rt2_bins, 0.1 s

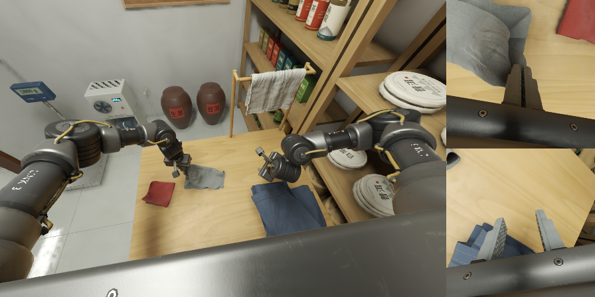R 460 -245 985, 57 0 -82, 64 -63 44, 42. L 543 130 897, 7 -4 -100, 22 97 -2, 2. Base. Head -9 54. Camera 122 -11 1625, 58 -9 -81, -15 -99 0

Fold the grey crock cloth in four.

0 128 128 128 128 128 128 158 128 128 131 128 128 128 242 128 128 128 128 128
